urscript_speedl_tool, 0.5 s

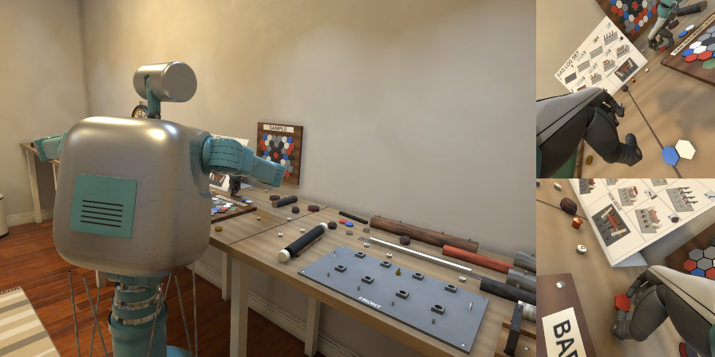R -144 440 1502, 1 100 4, 18 -4 98, 15, tips 17 25 107, 17 67 108, 6 44 67. L -535 331 1460, 3 100 3, -66 4 -75, 23, tips 16 -20 106, 16 -73 107, 7 -43 74. Base. Camera 446, 1 22 97, 100 -5 0

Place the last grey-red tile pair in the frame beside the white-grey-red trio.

speedl(in_tool([0.041, -0.053, -0.123, 0.00, 0.02, -0.50]), a=5) # right
rq_move(253) # right
set_thumb([0.000, 0.000, 0.000]) # right
set_index([0.000, 0.000, 0.000]) # right
set_middle([0.000, 0.000, -0.008]) # right
speedl(in_tool([0.000, 0.000, 0.000, 0.00, 0.00, 0.00]), a=5) # left
rq_move(193) # left
set_thumb([0.000, 0.000, 0.000]) # left
set_index([0.000, 0.000, 0.000]) # left
set_middle([0.000, 0.000, 0.000]) # left
set_base([0.000, 0.000, 0.000])
